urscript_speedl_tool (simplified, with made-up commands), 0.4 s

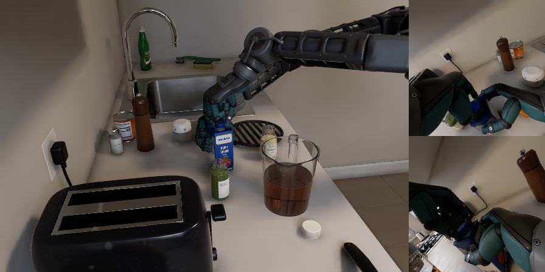R 19 440 832, 26 28 -93, -96 -3 -27, 47, tips 19 12 124, 22 74 126, 3 74 126, -12 74 123. L 18 391 840, -4 100 7, 95 2 32, 6, tips -2 -31 121, 18 -59 124, 7 -45 63, -10 -38 59. Camera 525, -2 45 89, 100 5 0

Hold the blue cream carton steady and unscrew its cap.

right: speedl(in_tool([0.000, 0.000, 0.000, 0.00, 0.00, 0.00]), a=5)
right: rq_move(170)
right: set_thumb([0.000, 0.000, 0.000])
right: set_index([0.000, 0.000, 0.000])
right: set_middle([0.000, 0.000, 0.000])
right: set_ring([0.000, 0.000, 0.000])
left: speedl(in_tool([0.000, 0.000, 0.000, 0.00, 0.00, 0.00]), a=5)
left: rq_move(255)
left: set_thumb([0.003, 0.000, 0.000])
left: set_index([0.000, 0.000, 0.000])
left: set_middle([0.000, 0.000, 0.000])
left: set_ring([0.000, 0.000, 0.000])
